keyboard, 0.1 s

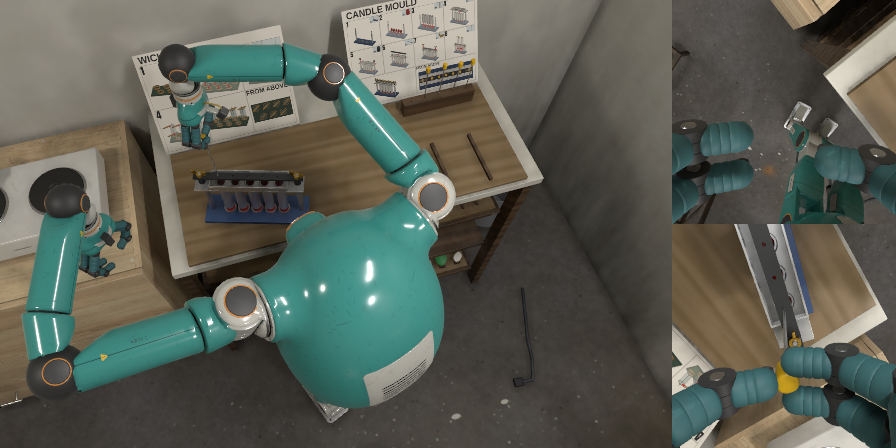R -322 990 759, -1 100 0, -28 0 -96, 1, tips 0 -12 129, 12 7 131, -12 6 130. L -507 1069 497, 0 100 0, 46 0 89, 32, tips 0 25 129, 12 -24 131, -12 -24 131. Base. Camera 2193, -2 88 47, 100 2 0

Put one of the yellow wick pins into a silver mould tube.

R> f9 x1
